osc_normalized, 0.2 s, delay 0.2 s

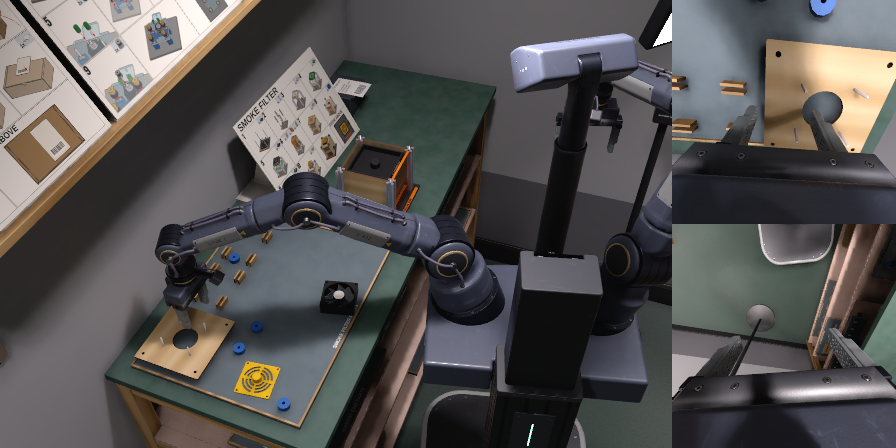R 361 -105 274, 0 0 -100, 0 100 0, 110. L -51 766 63, 0 0 -100, -97 26 0, 68. Base. Camera -1021 200 1345, 70 15 -70, 15 -99 -7

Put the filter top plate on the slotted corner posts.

[0.000, 0.000, 0.000, 0.000, 0.000, 0.000, -1.00, -0.002, 0.000, -0.120, 0.000, 0.000, 0.000, -0.23, 0.000, 0.000, 0.000]
